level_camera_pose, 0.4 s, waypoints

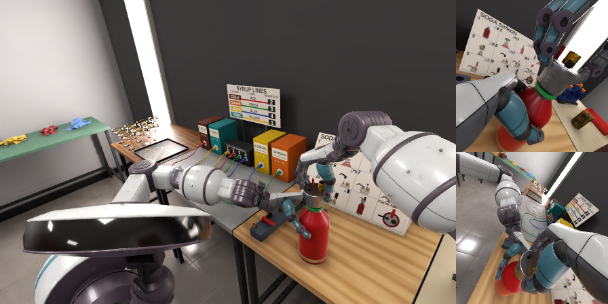R 213 452 624, 0 100 1, -49 -1 87, 65, tips 20 12 153, 30 97 155, 5 98 154. L 220 590 621, 57 49 -66, -76 0 -65, 84, tips 21 -6 153, 30 -109 155, 5 -112 155. Base. Camera 1577, -5 43 90, 99 11 0
R553613406500600501451499587065t500500500i500500500m500500500 L555648405557549434424500435084t500500500i500500500m500500500 B500500500

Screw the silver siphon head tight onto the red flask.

R553613407499600502518498598051t503531495i499480496m500489498 L555648405557549434424499435069t502469498i499520499m500513499
